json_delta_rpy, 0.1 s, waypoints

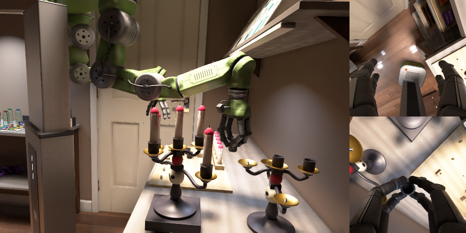R 324 -544 1000, 1 1 -100, 2 100 1, 4, tips 19 -10 146, 18 10 146, -18 10 146, -18 -9 146. L 546 180 966, 0 0 -100, 17 -99 0, 126, tips 18 74 147, 18 -74 147, -18 -74 147, -18 74 147. Base. Camera -342 -1008 1217, 64 75 -17, 76 -65 4

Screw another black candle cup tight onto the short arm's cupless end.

{"right": {"position": {"x": -31.3, "y": -52.2, "z": 10.0}, "rotation": {"roll": -0.5, "pitch": 0.4, "yaw": 8.0}, "grip": 0.00, "thumb": {"thumb_x": -0.3, "thumb_y": 2.5, "thumb_z": -1.0}, "index": {"index_x": 0.0, "index_y": -4.8, "index_z": -1.8}, "middle": {"middle_x": 0.0, "middle_y": -3.6, "middle_z": -1.1}, "ring": {"ring_x": 0.0, "ring_y": 4.8, "ring_z": -1.9}}, "left": {"position": {"x": 0.0, "y": 0.1, "z": -0.1}, "rotation": {"roll": -0.3, "pitch": 0.2, "yaw": 0.0}}, "base": {"forward": -0.3, "left": -0.3, "turn_left": 0.0}}
